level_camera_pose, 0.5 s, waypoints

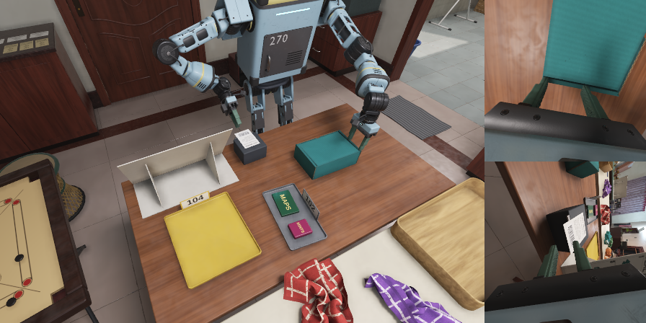R -35 822 1025, 38 52 -76, 22 -85 -47, 30. L 490 820 882, -10 99 -4, -39 0 92, 63. Base. Camera 916, -1 73 69, 100 2 0
R491706506538552424522415453030 L623705471490599496461500592063 B500500500

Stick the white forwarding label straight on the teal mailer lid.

R493707501538557427525418449030 L623707471490599496460500592064
